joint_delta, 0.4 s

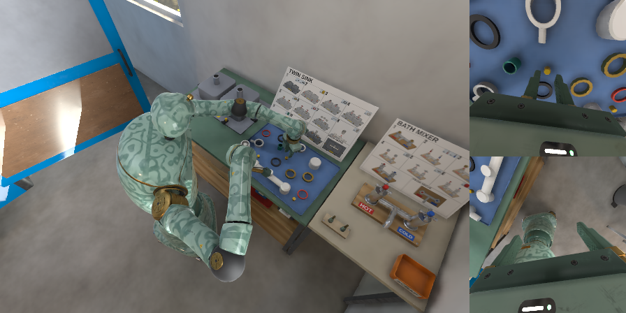R joints 137 50 -87 126 -99 123 -143, 366 -189 292, 0 0 -100, 0 -100 0, 110. L joints 99 6 -92 42 120 -103 82, 665 97 60, 0 1 -100, 23 -97 -1, 29. Torso joints 219. Base. Camera 314 -567 1067, 5 56 -83, 99 -12 -3

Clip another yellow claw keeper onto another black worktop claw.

L475506503504478532484500 B500500500
